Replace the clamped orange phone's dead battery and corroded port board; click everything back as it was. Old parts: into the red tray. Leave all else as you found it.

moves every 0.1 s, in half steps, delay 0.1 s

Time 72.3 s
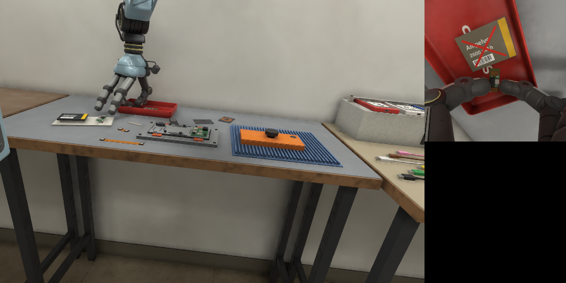C522 R436561466499600497451497413013t500480658i530619661m500517660r470619661e479433378

R483462451499544498500i500504497r500504497
R477468430499556498500
R475480422499558498500i500501499r500501499
R476492418500558500500
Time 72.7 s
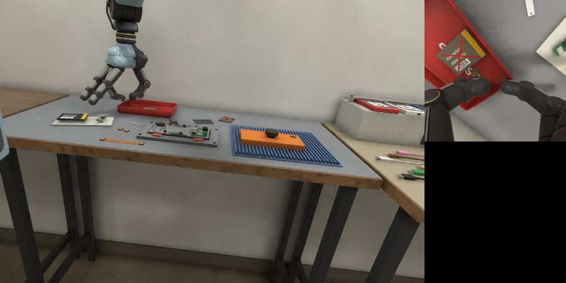C522 R432554456499600498427498432015t500480657i530625657m500518660r470625657e476422372

R473496416500558500500
R473498416500560500500i500503497r500503497
R474500418499558498500
R476502426498552501500e464456471
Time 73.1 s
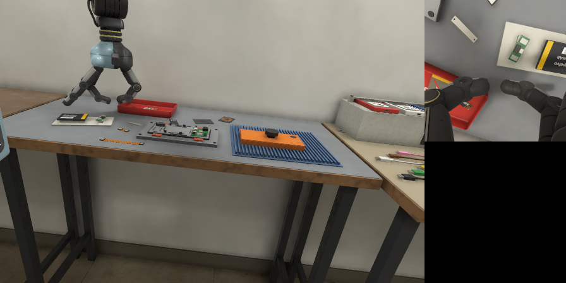C522 R427553439500600500406499467015t500480657i530622660m500518660r470622660e468408364

R481504435498546501500e470466478
R486508454498532501500e480478487
R490510474499520498500e485490498
R495510491e495500504
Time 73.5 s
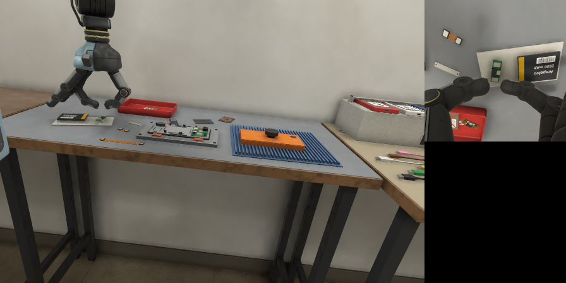C522 R424554427500600499400500495015t500480657i530622659m500518660r470622659e461400359

R499508498e499504504
Re501504504
R500502500
hold
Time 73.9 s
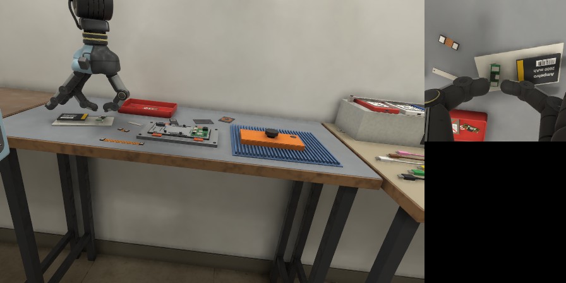C522 R424556427500600499400500497015t500480657i530622659m500518660r470622659e461400360

hold
R500508500500502500500
R500518500501504502500
R500522500501506502500
R501520498
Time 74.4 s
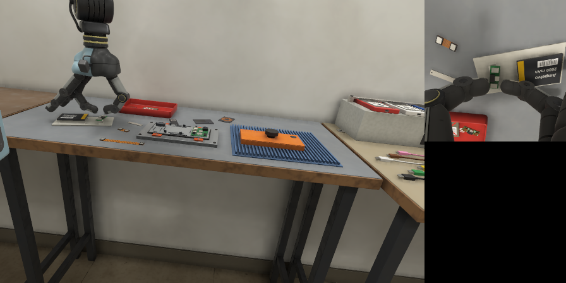C522 R423558427500600499400500499015t500480657i530622659m500518660r470622659e461401361

R499514498
R500510500
hold
hold
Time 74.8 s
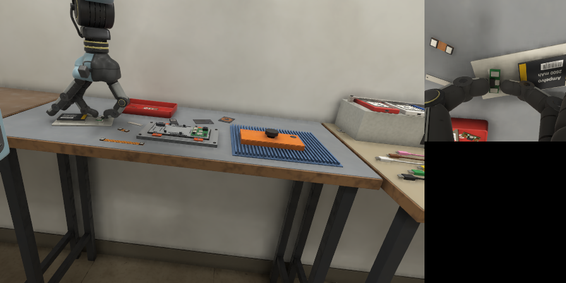C522 R424561427500600499400500500015t500480657i530622659m500518660r470622659e461403362

hold
Rt500503501i500502498m500496500r500502498
Rt500505501m500495500
Rt500505500m500495500
Rt500505500i500503497m500495500r500503497
Rt500500499m500499499
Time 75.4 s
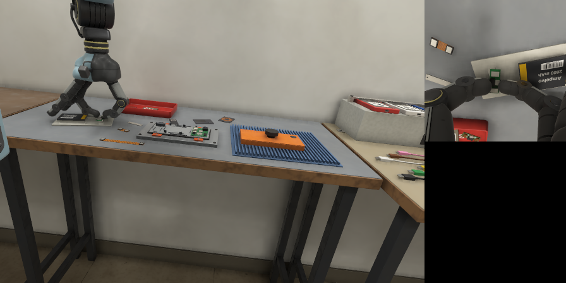C522 R424561427500600499400500500008t500483658i530621660m500514661r470621660e461403362

Rt500501498i500501499m500496497r500501499
Ri500499501m500496497r500499501
R499496498t500502499i500498502m500496498r500498502
R499490498i500498502r500498502
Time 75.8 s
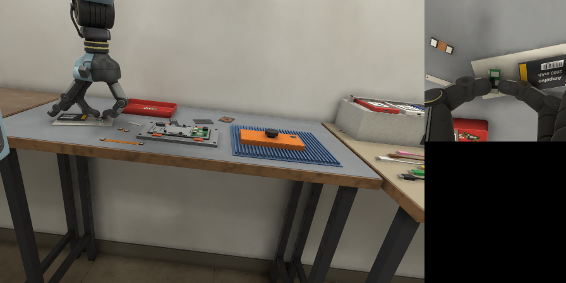C522 R424561427500600499400500500008t500483658i530620661m500514660r470620661e461403362

R500482500
R512472497
R531460491500502500500
R559462480
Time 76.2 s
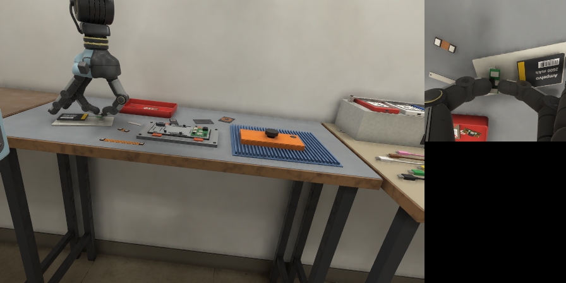C522 R424557427500600499400500500008t500482658i530617664m500514660r470617664e461401360

R584474473498504501500
R599490468498504501500
R603496467500504500500i500500499r500500499
R600500464499504498500
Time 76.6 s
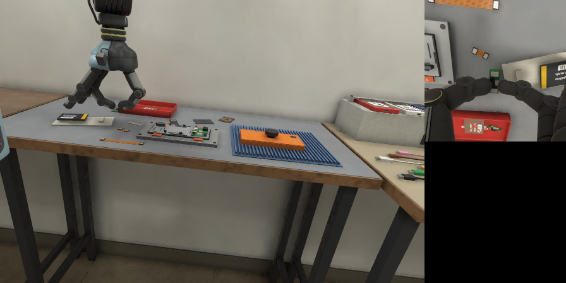C522 R439552422499600499400499502008t500482658i530616664m500514660r470616664e468397350

R602502465499504498500
R595502470
R580504474500502500500
R553506482
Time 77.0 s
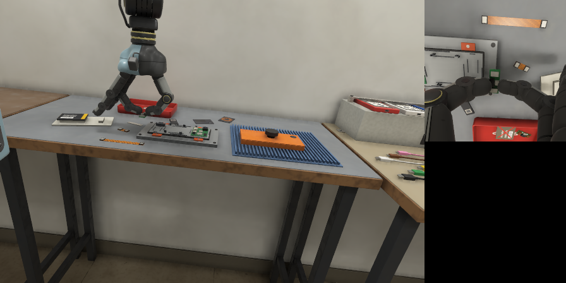C522 R459552416500600499400500505008t500482658i530611668m500514660r470611668e476395342

R530512489499502498500
R513512496
R504510499
R500506500
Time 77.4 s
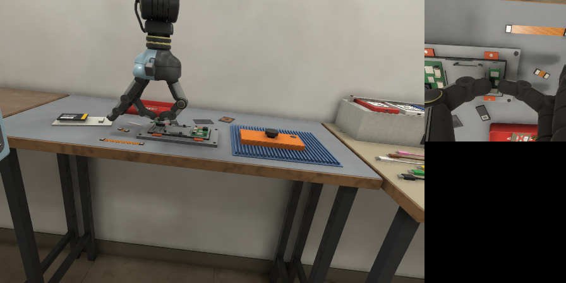C522 R467554413500600499400500506008t500482658i530611668m500514660r470611668e479396340

hold
hold
hold
R498508501
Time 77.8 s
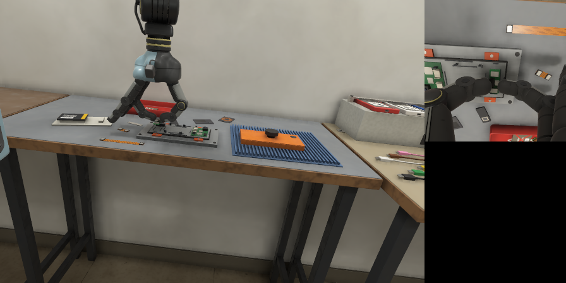C522 R467555413500600499400500506008t500482658i530611668m500514660r470611668e479397340

R498518499i500506495m500497499r500506495
R498524499i500507494r500507494
R499522498i500508494m500498500r500508494
R500514500t500502499i500509493r500509493
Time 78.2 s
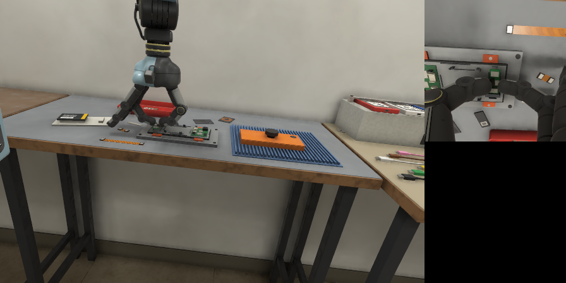C522 R467558413500600499400500506008t500483658i530611668m500514660r470611668e480398342

R500510500
Ri500505496r500505496
Rr500504496
Ri500504497
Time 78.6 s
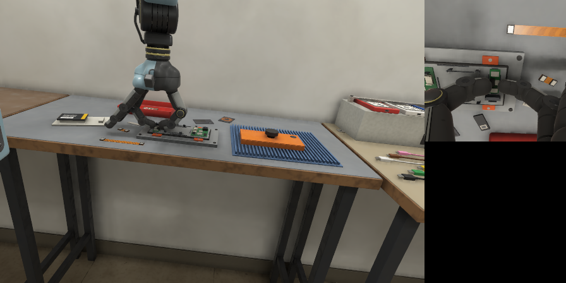C522 R467560413500600499400500506008t500483658i530618663m500514661r470618663e480399344

Rr500503497
hold
Rt500501500i500501499m500499500r500503497
R500500500t500501500i500501500m500499500r500501499
Rt500499500m500501500
R500498500
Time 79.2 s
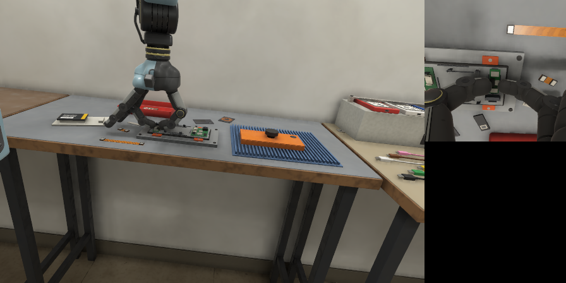C522 R467560413500600499400500506008t500483659i530619662m500514661r470615665e480399344

Rt500498500i500501500m500502500
R500494500t500497500i500501500m500503500r500505496
R500486500t500495500i500502498m500506500r500507495
R500472500t500492499i500503498m500508499r500509492
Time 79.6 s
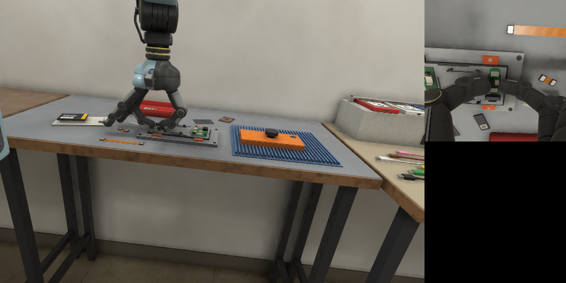C522 R467559413500600499400500506011t500481659i530621661m500516661r470614666e480399343

R490464503500490500500t500490500i500504497m500510500r500509493
R473460506500472500500t500488500m500511500
R450470508499456502500t500488501i500501499m500512500r500504497
R436482511499446502500t500491501m500510501
